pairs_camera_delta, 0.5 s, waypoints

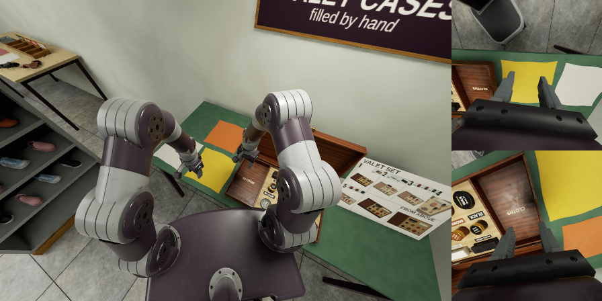R 106 64 794, 0 56 83, -80 -49 33, 49. L -149 106 740, 0 57 82, -80 -49 34, 49. Base. Head -8 55. Camera 1672, 0 -57 -82

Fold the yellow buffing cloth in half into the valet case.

R: position x=+0 y=+0 z=+0 rotation rx=+0.2 ry=-0.5 rz=-0.3 | L: position x=+1 y=+0 z=+0 rotation rx=+0.0 ry=-0.1 rz=+0.1 | base forward=+13 left=+50 turn_left=+8.2
